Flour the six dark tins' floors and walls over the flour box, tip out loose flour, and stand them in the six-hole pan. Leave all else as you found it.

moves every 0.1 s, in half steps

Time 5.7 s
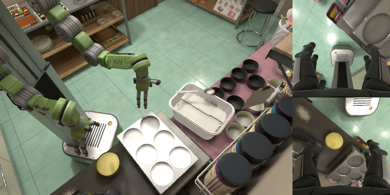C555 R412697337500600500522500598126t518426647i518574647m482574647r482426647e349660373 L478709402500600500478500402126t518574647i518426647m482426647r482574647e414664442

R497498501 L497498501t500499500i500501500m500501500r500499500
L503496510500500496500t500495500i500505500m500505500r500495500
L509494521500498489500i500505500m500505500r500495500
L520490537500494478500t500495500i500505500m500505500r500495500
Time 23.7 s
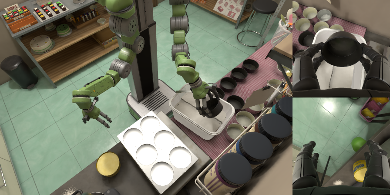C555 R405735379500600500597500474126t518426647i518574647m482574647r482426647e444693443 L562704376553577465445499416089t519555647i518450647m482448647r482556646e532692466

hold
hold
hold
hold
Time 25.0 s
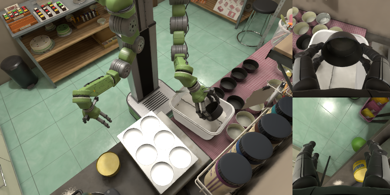C555 R405735379500600500597500474126t518426647i518574647m482574647r482426647e444693443 L564710373558571461444500417089t519555647i518450647m482448647r482556646e531695469

L528582476479502471500
L525588479480502473500
L516580485484502479500
L508566495492502488500
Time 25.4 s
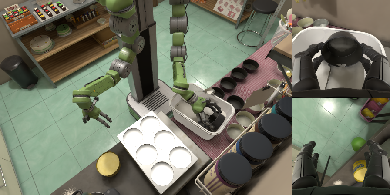C555 R405735379500600500597500474126t518426647i518574647m482574647r482426647e444693443 L569728369569555453443501418089t519555647i518450647m482448647r482556646e531702475

L501556503
L492540510
L485530518
L478520524501500503500t500482500i500529497m500529498r500467498
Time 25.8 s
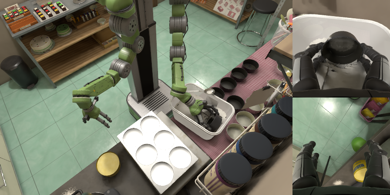C555 R405735379500600500597500474126t518426647i518574647m482574647r482426647e444693443 L567734371569554452443500418089t519555647i518450647m482448647r482556647e531704477

L475516527
L475512527
L474510529503500503500
L475504527
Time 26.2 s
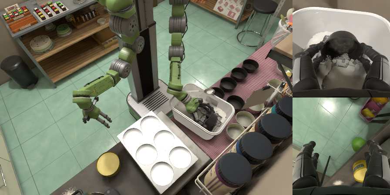C555 R405735379500600500597500474126t518426647i518574647m482574647r482426647e444693442 L562735375569555452443499418088t520554647i518450647m482448647r482556646e529706481

L478498526
L482490521506500507500
L487484517511500515500
L497472507519500524500
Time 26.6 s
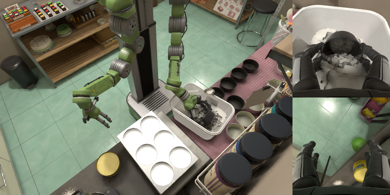C555 R405735379500600500597500474126t518426647i518574647m482574647r482426647e444693442 L559733378566559454443500418088t520554647i518450647m482448647r482556646e528707483

L504462500524500533500
L508458495526500538500
L511456493522496538500
L511448493509486540500
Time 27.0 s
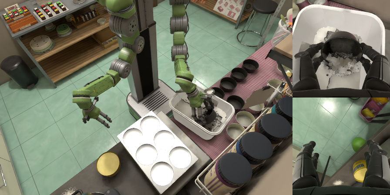C555 R405735379500600500597500474126t518426647i518574647m482574647r482426647e444693443 L560724377546583468444498417088t519554647i518450647m482448647r482556646e532699472

L510440495493472540500
L510430497470450540500
L511426498454432536500
L509436499456436531500
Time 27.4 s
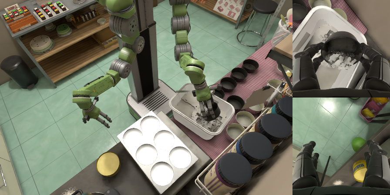C555 R405735379500600500597500474126t518426647i518574647m482574647r482426647e444693443 L562710376535586463484466407088t519554647i518450647m482448647r482556646e537693467

L506452500467452524500
L502474501482474513500
hold
hold
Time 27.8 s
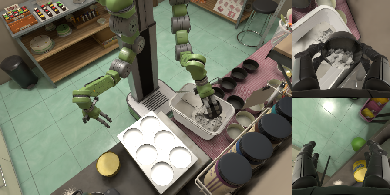C555 R405735379500600500597500474126t518426647i518574647m482574647r482426647e444693443 L562706375534585459502456410088t519554647i518450647m482448647r482556646e538693467

hold
hold
hold
hold
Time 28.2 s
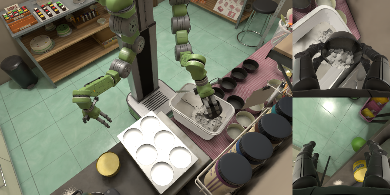C555 R405735379500600500597500474126t518426647i518574647m482574647r482426647e444693443 L562706375534584459502456410088t519554647i518450647m482448647r482556646e538693467

hold
hold
hold
hold
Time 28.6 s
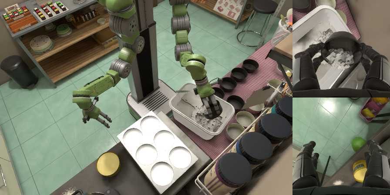C555 R405735379500600500597500474126t518426647i518574647m482574647r482426647e444693443 L562706375534584459502456410088t519554647i518450647m482448647r482556646e537693467

L505498504480482501500
L511500504459464506500
L516504504436450510500
L520504503419438517500
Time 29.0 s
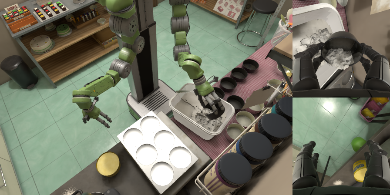C555 R405735379500600500597500474126t518426647i518574647m482574647r482426647e444693443 L565706375544570444528430435088t519554647i518450647m482448647r482556646e536700474

L518506503415436528500
L515502501421440541500
L510500497444444564500
L504496495468446586500
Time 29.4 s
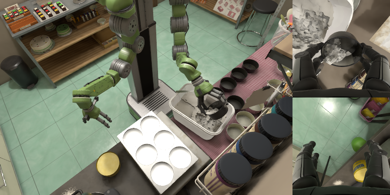C555 R405735379500600500597500474126t518426647i518574647m482574647r482426647e444693442 L568706374549558435573432494088t519554647i518450647m482448647r482556646e535708484

L501490492488442596500
L498490493499438594500
L496488494497426582500
L495488496489414569500
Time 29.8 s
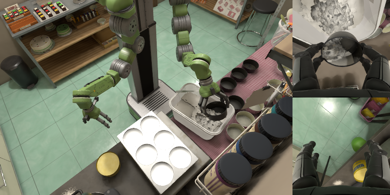C555 R405735379500600500597500474126t518426647i518574647m482574647r482426647e444693442 L567706372532582452591489541088t519554647i518450647m482448647r482556646e540696469

L493488497482404555500
L494484500475400544500
L494484500463412531500
L493486502451432516500
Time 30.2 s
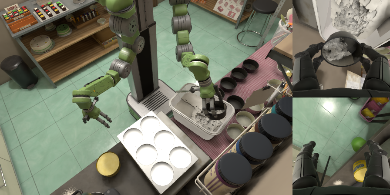C555 R405735379500600500597500474126t518426647i518574647m482574647r482426647e444693443 L566703371538581456544526586088t519554647i518450647m482448647r482556646e539691464

L493492506439454498500
L493490506427470483500
L493490508424480476500
L493488506428486469500
